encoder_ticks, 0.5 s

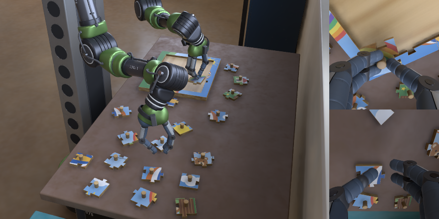R joints 18 10 93 -33 -114 -57, 495 -410 67, 22 -7 -97, 82 55 15, 17, tips 0 -18 145, 12 17 147, -12 17 147. L joints -38 1 103 -42 -110 -89, 421 47 76, 2 0 -100, 40 92 0, 4, tips 0 11 146, 12 -10 147, -12 -11 147. Torso joints 660. Base. Camera 928 -1207 852, -38 72 -58, 89 46 0
2250,2161,3101,1677,755,1395,17,0,-18,145,12,17,147,-12,17,147,1619,2065,3226,1570,800,1041,4,0,11,146,12,-10,147,-12,-11,147,660,0,0,2048

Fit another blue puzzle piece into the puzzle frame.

2372,2329,2846,1594,895,1096,18,0,-18,145,12,17,146,-12,17,147,1508,1903,3387,1653,1092,663,2,0,10,145,12,-9,146,-12,-10,146,660,0,0,2048
